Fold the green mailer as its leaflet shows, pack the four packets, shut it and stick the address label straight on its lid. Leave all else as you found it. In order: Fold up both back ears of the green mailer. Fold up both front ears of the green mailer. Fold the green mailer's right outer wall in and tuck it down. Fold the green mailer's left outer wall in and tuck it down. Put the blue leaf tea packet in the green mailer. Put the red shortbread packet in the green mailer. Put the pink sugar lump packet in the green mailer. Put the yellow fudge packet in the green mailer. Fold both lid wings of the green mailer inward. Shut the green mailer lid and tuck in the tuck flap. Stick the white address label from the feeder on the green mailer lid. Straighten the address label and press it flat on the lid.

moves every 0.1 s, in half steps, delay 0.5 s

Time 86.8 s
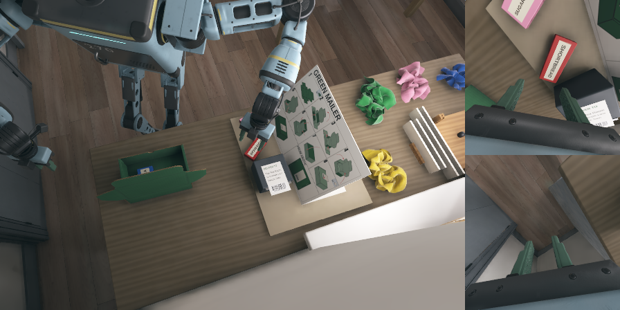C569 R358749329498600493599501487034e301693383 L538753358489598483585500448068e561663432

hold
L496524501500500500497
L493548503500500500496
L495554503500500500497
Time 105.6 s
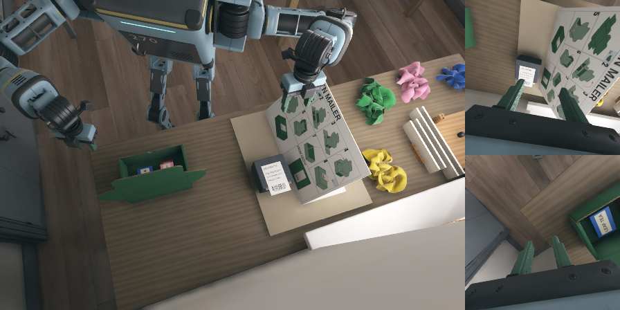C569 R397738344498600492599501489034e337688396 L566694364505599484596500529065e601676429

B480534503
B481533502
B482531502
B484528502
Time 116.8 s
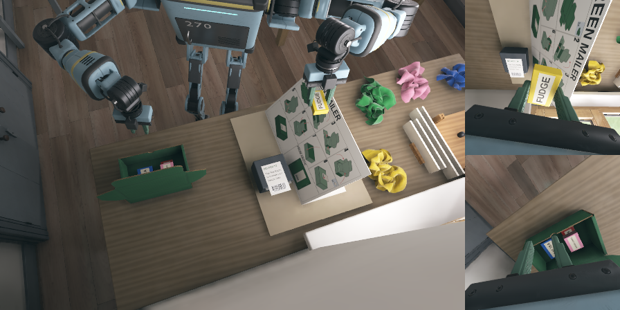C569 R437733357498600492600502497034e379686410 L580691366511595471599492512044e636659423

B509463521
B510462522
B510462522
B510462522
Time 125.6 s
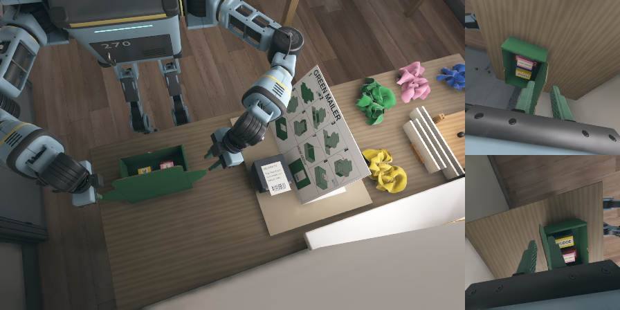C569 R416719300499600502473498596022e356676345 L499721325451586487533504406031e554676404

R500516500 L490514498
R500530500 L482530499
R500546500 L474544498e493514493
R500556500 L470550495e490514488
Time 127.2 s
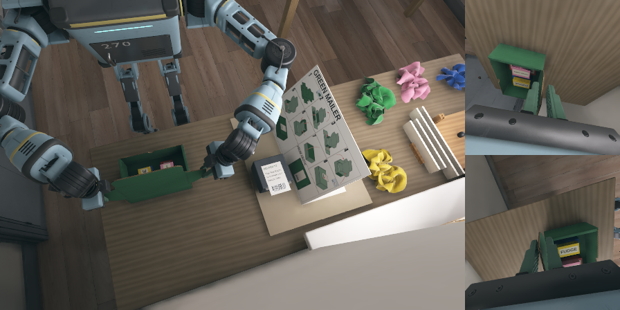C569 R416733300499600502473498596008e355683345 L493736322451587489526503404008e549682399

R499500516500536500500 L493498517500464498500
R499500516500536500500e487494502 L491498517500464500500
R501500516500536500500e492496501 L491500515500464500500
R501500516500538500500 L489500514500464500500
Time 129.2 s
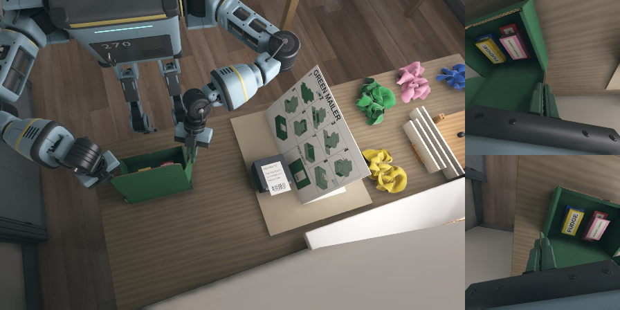C569 R420734314502600497576501565002e348686346 L482735332492585448598498482002e552677401

R518500501483534495500 L480504501511464506500e459498467
R516500499484532497500 L482504501511468506500e460496471
R511500496486520498500 L487502502511482504500
R505500495486506500500 L493502503511494504500
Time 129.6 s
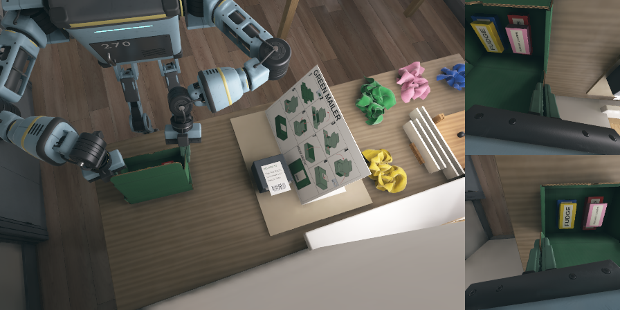C569 R423734316502600495591500542002e349687346 L478735332507584446599498511002e545677394

R501502496
hold
R501502496486500500500 L498502502510502504500
R501504496472502497500 L500504500496504499500
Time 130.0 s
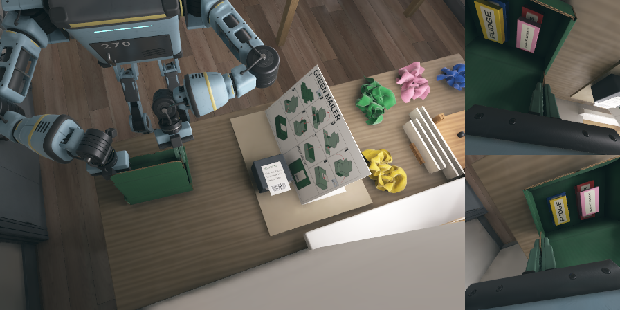C569 R426733317502600492598499518002e352688346 L475735331520584449593500536002e536677386

R498506498459502493500 L502508498483506495500
R496514501453498492500 L501516504475506494500
R495522505450496493500 L500524510475504492500
R493528505450496493500e464516510 L500530512475504492500
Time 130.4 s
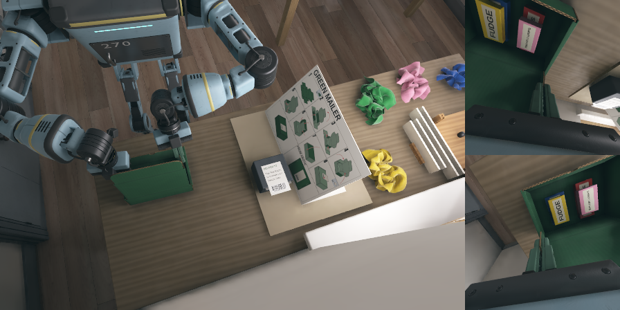C569 R426733317502600491599499516002e352688346 L474735331520584450593500537002e535677386

R493528503453496492500 L498530512475504492500e490526496
R494528501455498492500 L498530510477504492500e487526496
R494528501454498494500 L499530508475504490500e487530496
R494534499454496494500 L503536507475506490500e486536498
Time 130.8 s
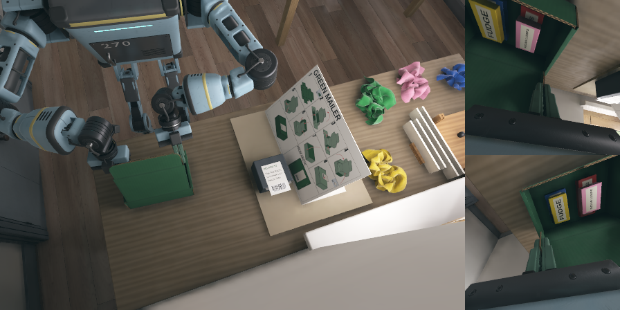C569 R426736318507595470599498517002e347690347 L475738331522571433594502533002e535680386

R494532497456494496500 L503534505479506490500e486532498
R496520497470496497500 L501522504491504494500
hold
hold
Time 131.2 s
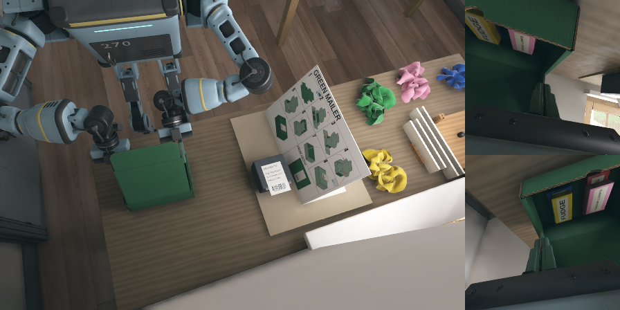C569 R425741320514583446598497520002e340693350 L475744333525548416595503530002e533688386

hold
R499500496488502500520 L500508502
R498498500 L500514502
R496488511 L500512500
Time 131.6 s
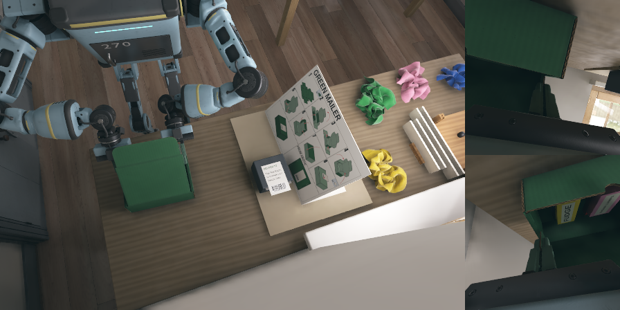C569 R424747320519570431597498525002e338699352 L475749334524531408597501526002e530695385

R493474527 L500504500
R489462539498500500500
R486454546500498500500
R479452541506490511500
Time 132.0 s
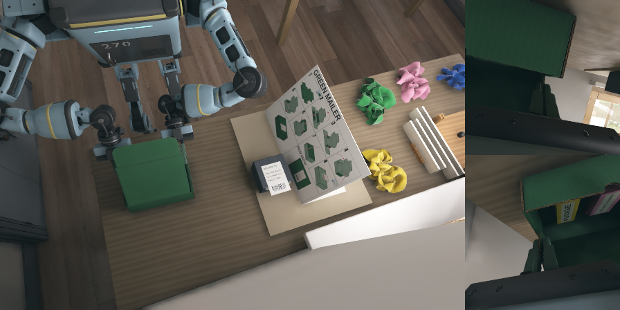C569 R424746320518569430597499524013e338699352 L475750334524533409597501526002e530696385

R472452532512482522500e480446497
R474454524514478527500e480440497
R479456519514476527500e486446498
R487458514514474525500e492452497
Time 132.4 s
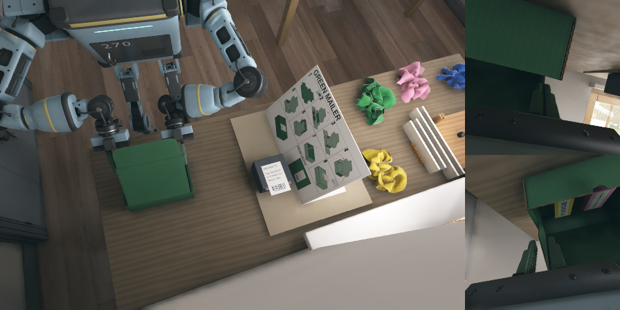C569 R422740327519567428597499524022e337699352 L475750334524534409597501526002e530696385

R496458511514474525500e501452494
R503460509514474523500
R509462506514472523500
R514464502514472523500
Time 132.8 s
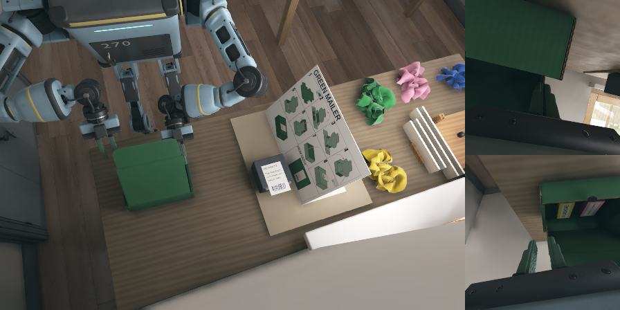C569 R417730334517575436592512538022e333689352 L475750334524534409597501526002e530695385

R520466499515472521500
R525470496513472518500
R530472493513470518500
R534474492513468517500
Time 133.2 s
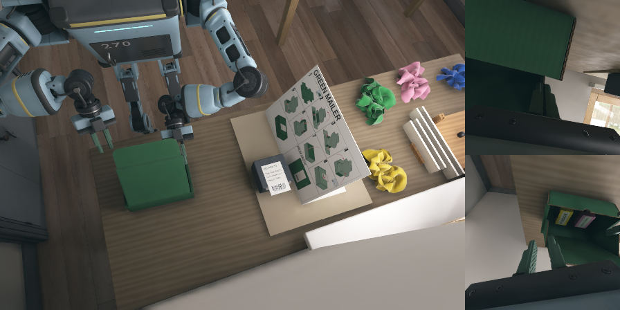C569 R416721336514584447579523557022e332679351 L475750334524534409597501526002e530696385

R538476490513468517500
R541480489511468516500
R543484485512468514500
R545488483512468512500
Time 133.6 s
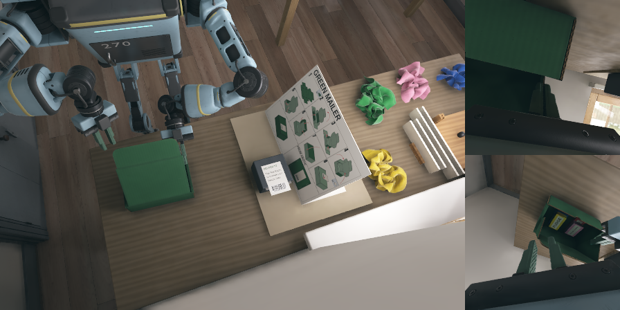C569 R421714336510590459560528575022e338672349 L475750334524534409597501526002e530696385

R545492483512466512540
R545496483512466512540
R546500482512466510533e551492499
R546506482513464508500
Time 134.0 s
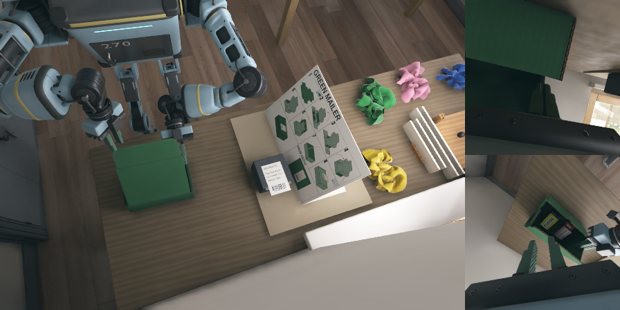C569 R429709334507595470536526590022e347668347 L475750334524534409597501526002e530696385

R542512483511464508500
R537520484511466506500
R535522484510468504500
R520536491506480503500
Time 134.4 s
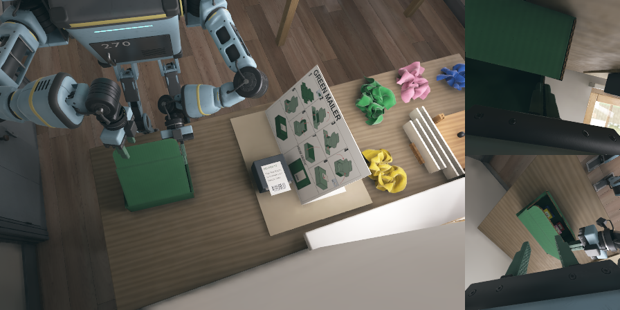C569 R439707330504598481509519598053e360666345 L475750334524534409597501526002e530696385

R504550499
R497556506
R496558511
R498560512
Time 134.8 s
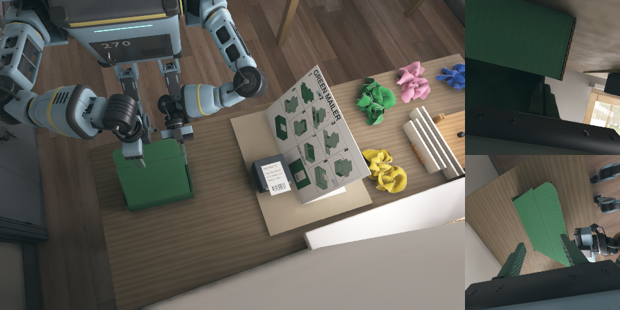C569 R449710327502600491482509598065e371667345 L475750334524534409597501526002e530696385

R499566506e492528499
R500566498498500500500e494526499
R501558492496500499500
R501544492488500498500
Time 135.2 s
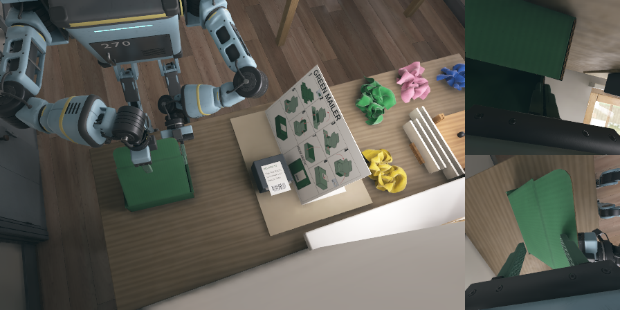C569 R450720327501600493476507597065e374673345 L475751334524534409597501526002e530696385

R501532492479500494489
R500520488473500493500
R500512486471500493483
R500510486470500495500
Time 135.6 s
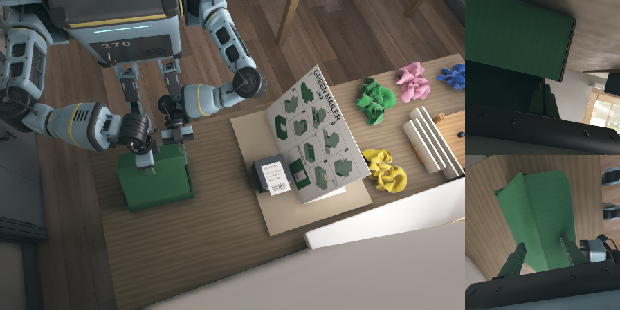C569 R450732328502600493476507597064e373679345 L475751334524532408597501526002e530696385

R499508492474500496500
R499506492484500497500
hold
R501504494498502500500
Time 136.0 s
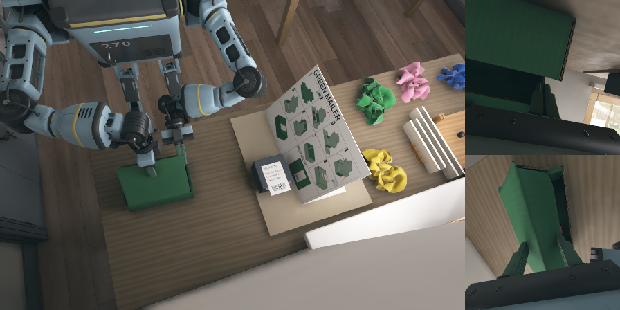C569 R451737326506597477476523594048e371681345 L475751334524533409597501526002e530696385

R501504496
hold
L500504500502500500520
hold
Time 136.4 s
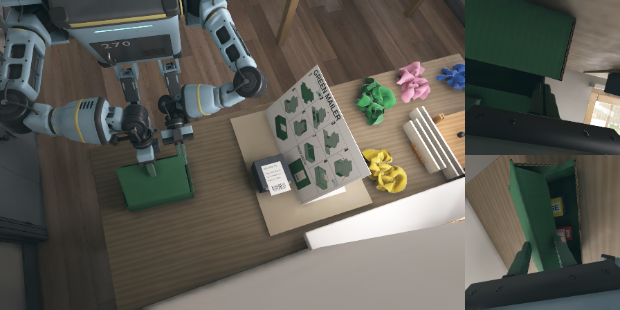C569 R451738325509593463477538590042e369681345 L475751334524534409597501526002e530696385

hold
hold
L500498502
L495492515
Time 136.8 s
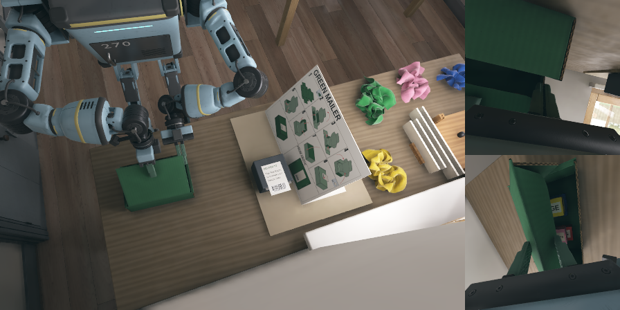C569 R451738325509592463477538590042e369681345 L475751334524534409597501526003e530696385

L492486535
R498504502498500500500 L486480558e492504497
R497506508492500499500 L488472571502500500500e492500497
R496516513482502497500 L525468555513500504500e535476518
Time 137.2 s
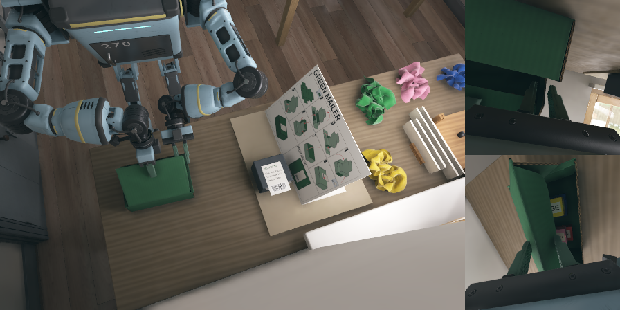C569 R451738325509592463477538590042e369681345 L475751334524534409597501526022e530696385

R495524515475502494500 L568470530525498506500e585448547
R495530515471500493500 L590474505527498507500e604432569
R495532515469500493500 L594478486525500506500e598430582
R496534513469500493500 L594482474525500506500e588438590
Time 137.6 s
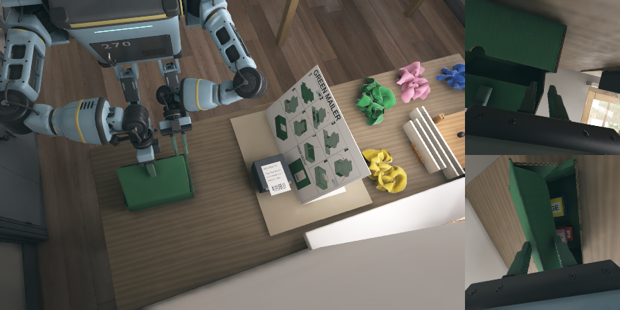C569 R451739325509592462477539589043e368681345 L472747344524535409597501525022e530697385

R498530510471500493500 L586486472521500508500e567452585
R499518506482500497500 L554492483511498504500e536470549
L517498495
L500500498500500500500
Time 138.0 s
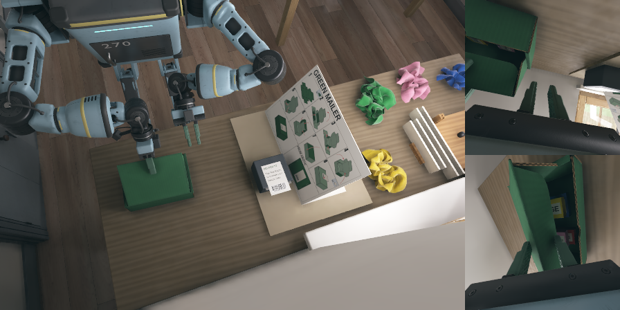C569 R450743328513582445480557580043e367684345 L487741349522551417597501526022e544687394

hold
hold
hold
hold
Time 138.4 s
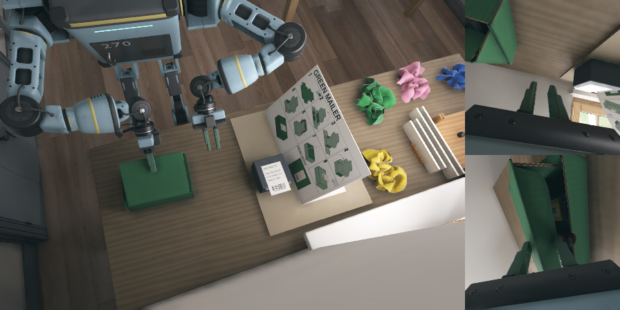C569 R449748330516571431483571568043e369689345 L502738345521561424596501527022e558677410

L500502500
hold
L500502500
hold
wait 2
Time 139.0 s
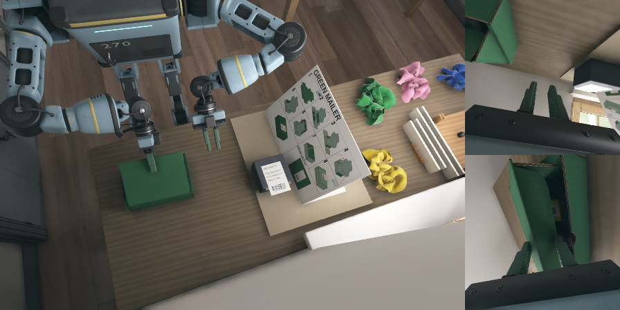C569 R449748330516571431483571569043e369689345 L502739345520561424596501527022e558676410

R499504504512500502500 L538494482510500502500
R499504506524500504505 L575488464518500503500
R497502508529500507500e492484497 L590488459519500505500e527468555
R496502510533500508517 L589492456519500505540e519468542
R496502511535500508500 L587492454517500505540
R496502511537500508514 L587494452517500505540
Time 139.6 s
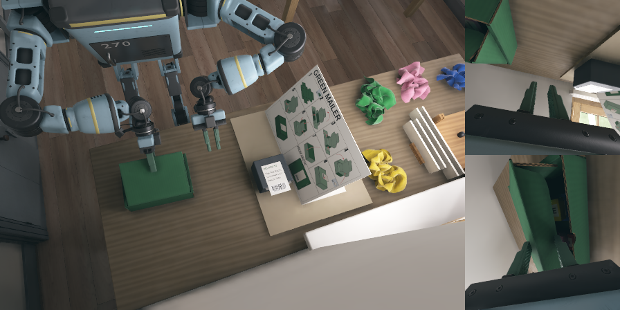C569 R449748330516571431483571569043e369689345 L502739345520561424596501527022e558677410

R495508517533502508500 L585498452519500505540
R497508520527502507500 L585500452519500505540
R497520518521500506500 L583504451522498504527
R498528512518500503500 L583506451524498504500e479486460
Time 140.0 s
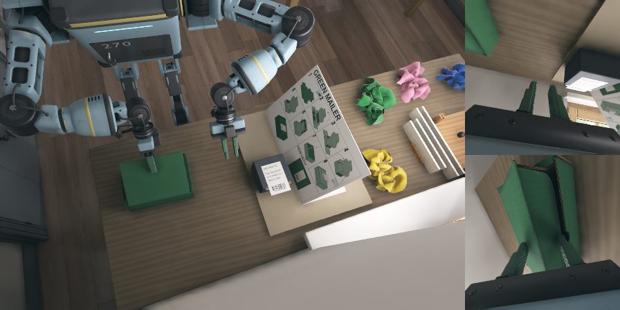C569 R449749332513584447480554582060e368686345 L519737336518572433596500527030e563670421

R499530508514500502500 L577510452525500506500
R499528506510500502500 L577514454525500506500
R499526504 L563526466529498507500
R500524502 L545532477531498507500
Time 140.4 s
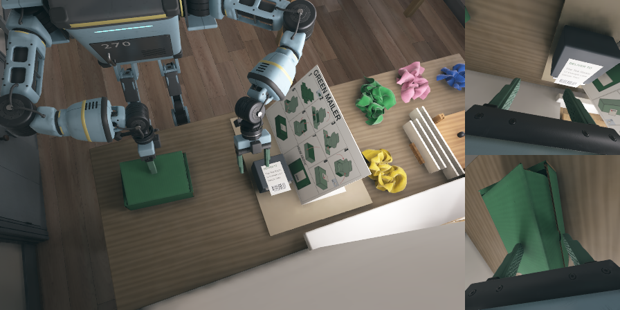C569 R448749335507595469478532592075e368686345 L539737326515582444596501527088e564667422

R500518500 L520522487521500506500
R500512500
R498510502502498502500 L504502501
R498506502
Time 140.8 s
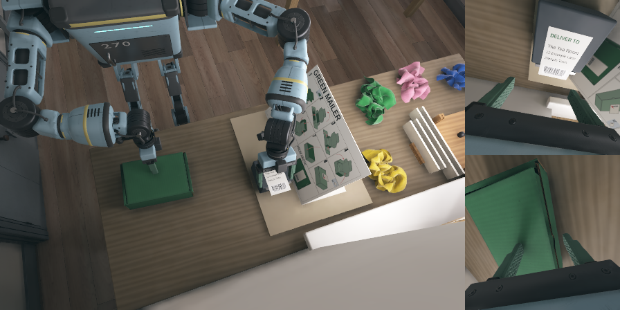C569 R448755337505598479477522595075e368690345 L556739315511591461596500528101e558667411

R500494502
R500476502
R500452500e499468496
R500438500
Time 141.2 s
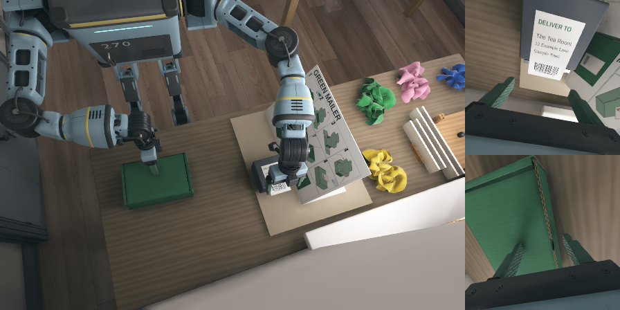C569 R448757337506597478477522595075e368691346 L562743312507597476596500528101e551672400

R500454498
hold
R500500500
hold
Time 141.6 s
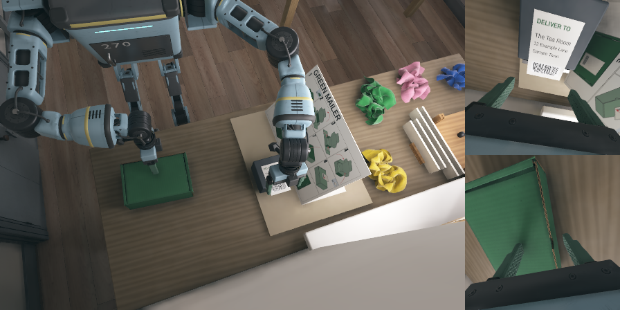C569 R447755337505598479476521595074e368690345 L562744312508597476596500528101e551672400

hold
hold
L500520500500500500488
L500542500
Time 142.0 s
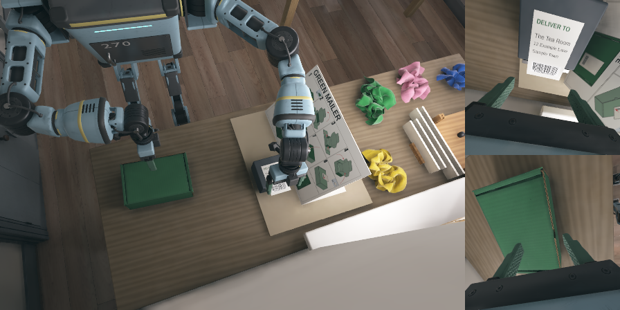C569 R447746337505598479476521595074e368685345 L562744312508597475596500528101e551672400

L500552500
L500544498
L500530500
L500514500
hold
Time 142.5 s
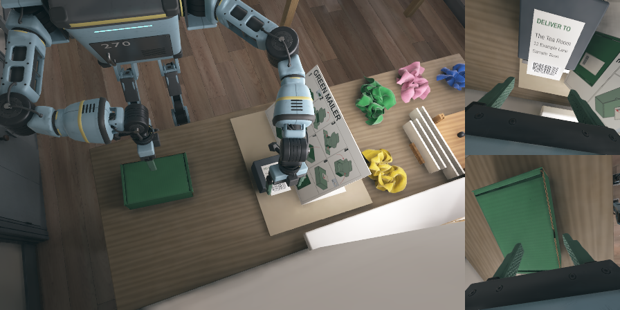C569 R447746338505598479476521595074e368685345 L562745312508597475596500528096e551673400

hold
L500500500500500500460
L500500500500500500460
L500500500500500500460
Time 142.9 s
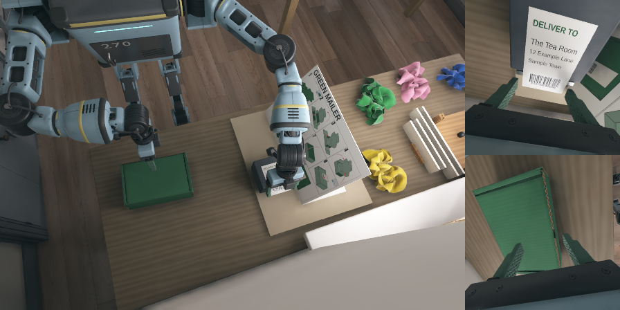C569 R447746337505598480476521595074e368685345 L562754312508597476596500528089e550678399

L500500500500500500490
L500500500500500500490
L500494498500500500490
L501488496
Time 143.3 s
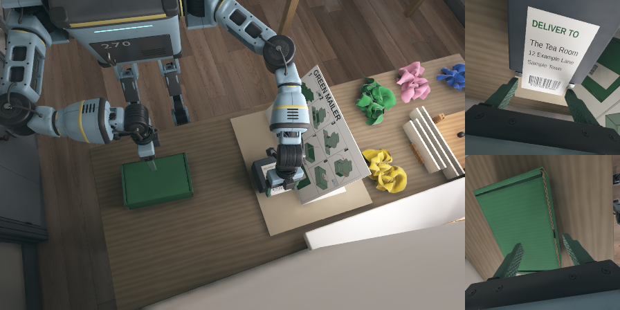C569 R447746337505598479476521595074e368685345 L562755312508597475596500528083e550678399

L501490496
L500506498500500500490
L502502498500500500490
L506504503500500500490
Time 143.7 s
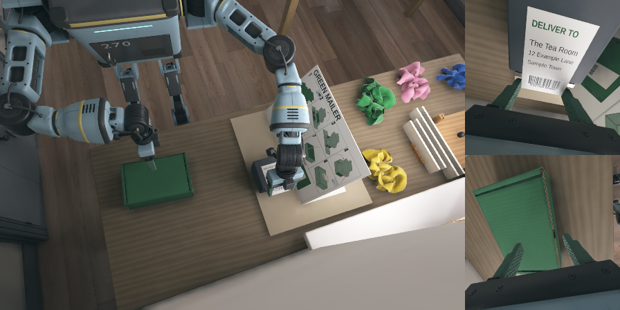C569 R447746337505598480476521595074e368685345 L562755312508597475596499528075e550678399

L500498500500500500490
L498498500500500500490
L500500500500500500490
L502502500500500500490
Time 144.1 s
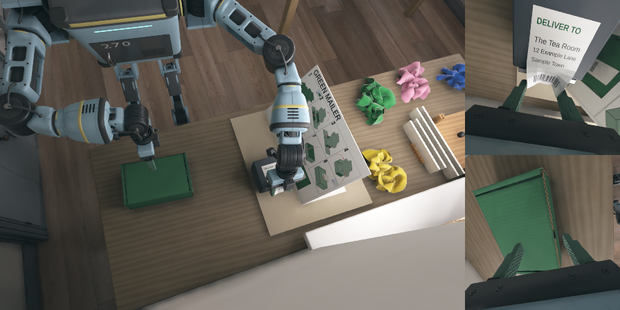C569 R447746337505598480476521595074e368685345 L562753312508597476596499528055e549677398

L502504502500500500490
L500500500500500500490
hold
hold
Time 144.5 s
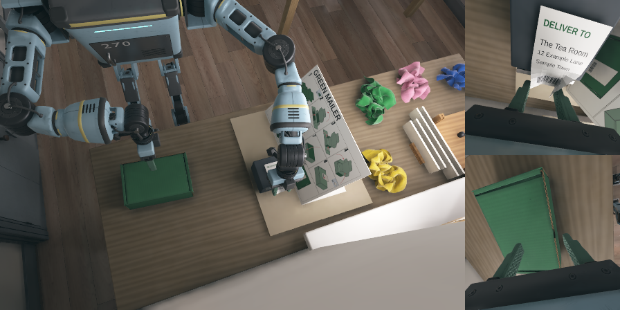C569 R447746337505598479476521595074e368685345 L562753312507597475596500528037e549678398

hold
L500496502
L500492502
L499488504
